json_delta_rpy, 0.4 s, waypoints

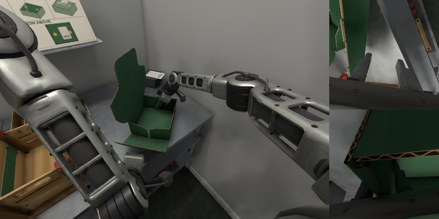R 641 -86 30, 26 40 -88, -92 37 -10, 36. L 290 54 88, 59 7 -80, -78 32 -55, 50. Base. Head -11 45. Camera 119 -16 502, 70 -14 -70, -20 -98 0

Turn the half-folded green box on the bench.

{"right": {"position": {"x": -4.6, "y": 1.8, "z": -6.1}, "rotation": {"roll": 0.2, "pitch": -0.1, "yaw": 0.0}, "grip": 0.32}, "left": {"position": {"x": 43.4, "y": -10.1, "z": -21.2}, "rotation": {"roll": 1.7, "pitch": -10.9, "yaw": 3.6}, "grip": 0.68}}
